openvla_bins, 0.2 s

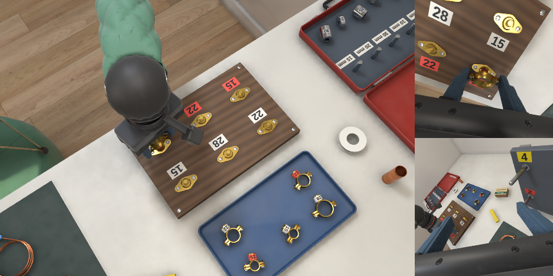R -264 213 367, 87 10 49, -8 100 -6, 110. L -94 6 699, 1 36 93, -68 69 -26, 52. Camera 708, -1 -36 -93

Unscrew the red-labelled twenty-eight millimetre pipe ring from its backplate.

128 128 128 128 128 128 255 128 128 128 128 119 105 145
